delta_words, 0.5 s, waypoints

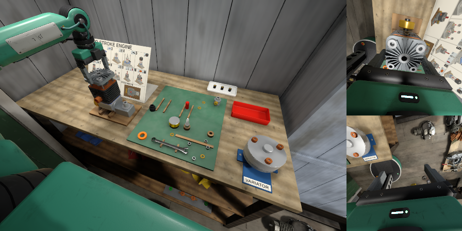R 520 294 82, 0 100 0, 93 0 -37, 110. L -330 326 559, 0 100 0, 37 0 93, 98. Base. Head 22 46. Camera 548, 0 73 69, 100 0 0

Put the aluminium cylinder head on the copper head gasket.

R right 0 tipaway 0 L down 12 close 8 B500500500 E500500
